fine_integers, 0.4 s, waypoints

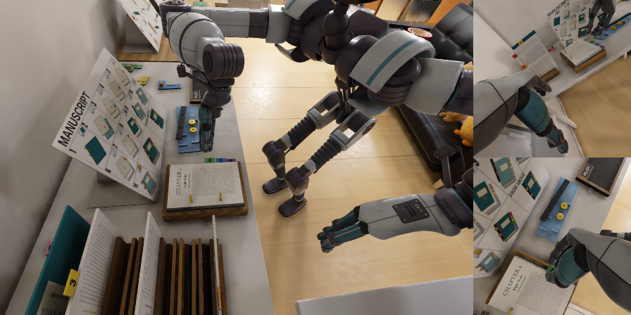R 636 51 103, 39 57 -72, -28 -68 -68, 15, tips 21 40 153, 30 76 154, 6 76 154. L 475 479 157, 0 0 -100, -92 39 0, 119, tips 22 14 152, 30 -130 154, 6 -130 154. Base. Camera 820 481 614, -37 -52 -77, -86 50 8
63649,5059,10270,-23519,5299,-3529,1515,2143,4009,15309,2990,7567,15407,591,7559,15400,47503,47886,15655,-17356,26154,-26,11900,2154,1362,15192,2990,-12962,15359,580,-13013,15448,0,0,0

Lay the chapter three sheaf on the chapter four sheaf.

68626,8973,18089,-26179,551,-4353,1522,2155,3989,15314,2965,7606,15406,596,7586,15465,47500,47889,15654,-17367,26139,-15,11900,2154,1362,15192,2990,-12961,15360,581,-13012,15448,-5,13,0
